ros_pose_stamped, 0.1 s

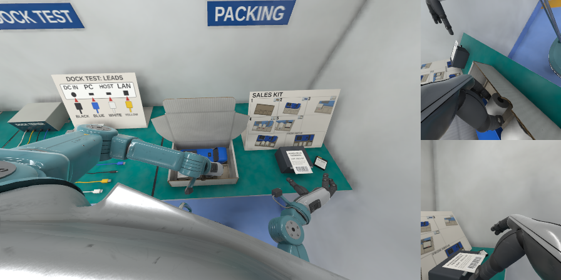R 400 -243 152, 86 -1 -50, 25 -87 43, 96, tips 15 -12 123, 21 106 124, 4 106 125. L 350 119 50, 27 37 -89, -41 88 24, 21, tips 15 -21 124, 15 -70 125, 6 -45 63. Base. Head 20 54. Camera 107 25 650, 55 20 -81, 34 -94 0
right_pose: {position: {x: 0.4001, y: -0.2429, z: 0.1522}, orientation: {x: 0.838, y: 0.223, z: 0.480, w: 0.131}}
right_gripper: {position: 0.0960}
right_thumb: {thumb_x: 0.0150, thumb_y: -0.0120, thumb_z: 0.1231}
right_index: {index_x: 0.0212, index_y: 0.1056, index_z: 0.1243}
right_middle: {middle_x: 0.0040, middle_y: 0.1063, middle_z: 0.1253}
left_pose: {position: {x: 0.3498, y: 0.1185, z: 0.0502}, orientation: {x: -0.188, y: 0.954, z: 0.158, w: 0.171}}
left_gripper: {position: 0.0213}
left_thumb: {thumb_x: 0.0146, thumb_y: -0.0212, thumb_z: 0.1239}
left_index: {index_x: 0.0147, index_y: -0.0705, index_z: 0.1250}
left_middle: {middle_x: 0.0064, middle_y: -0.0447, middle_z: 0.0627}
base: {forward: 0.0000, left: 0.0000, turn_left: 0.000}
head: {pan: 0.351, tilt: 0.948}

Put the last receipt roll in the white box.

right_pose: {position: {x: 0.4000, y: -0.2429, z: 0.1522}, orientation: {x: 0.838, y: 0.223, z: 0.480, w: 0.131}}
left_pose: {position: {x: 0.3488, y: 0.1181, z: 0.0452}, orientation: {x: -0.193, y: 0.954, z: 0.155, w: 0.171}}
left_gripper: {position: 0.0061}
left_thumb: {thumb_x: 0.0154, thumb_y: -0.0343, thumb_z: 0.1211}
left_index: {index_x: 0.0165, index_y: -0.0576, index_z: 0.1221}
left_middle: {middle_x: 0.0064, middle_y: -0.0448, middle_z: 0.0627}
base: {forward: 0.0001, left: 0.0000, turn_left: 0.000}
